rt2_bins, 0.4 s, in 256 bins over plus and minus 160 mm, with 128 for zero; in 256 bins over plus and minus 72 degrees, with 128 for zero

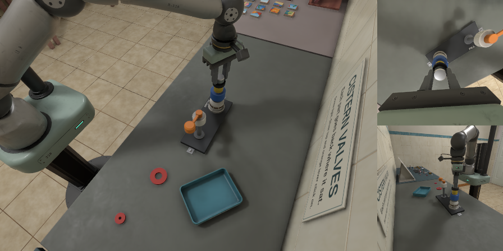R 538 445 172, 0 0 -100, -48 -88 0, 32. Camera 712 -33 646, -30 46 -83, 87 49 -4

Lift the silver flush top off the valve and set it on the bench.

0 124 128 147 128 128 121 254
